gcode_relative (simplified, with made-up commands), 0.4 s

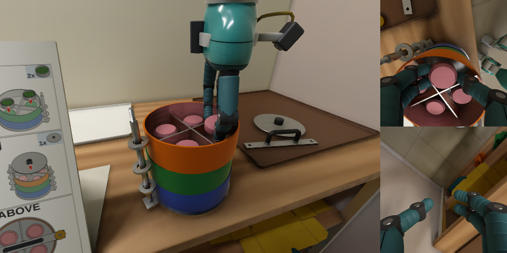R 461 -325 143, -1 -1 -100, 9 100 -1, 30, tips 0 -24 145, 12 23 146, -12 23 147. L 404 86 145, 11 4 -99, -90 -41 -11, 35, tips 0 27 146, 12 -26 147, -12 -25 146. Base. Head 24 30. Camera 190 37 260, 79 36 -50, 41 -91 0

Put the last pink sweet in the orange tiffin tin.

T1 G91 G1 X0.0 Y0.0 Z0.0 A0.0 B0.0 C0.0 S29.8
T2 G91 G1 X-0.3 Y0.0 Z-0.9 A0.0 B0.0 C0.0 S40.2
T2 M100 (thumb) 0.0 12.0 2.3
T2 M100 (index) 0.0 -9.9 1.3
T2 M100 (middle) 0.0 -8.8 1.8
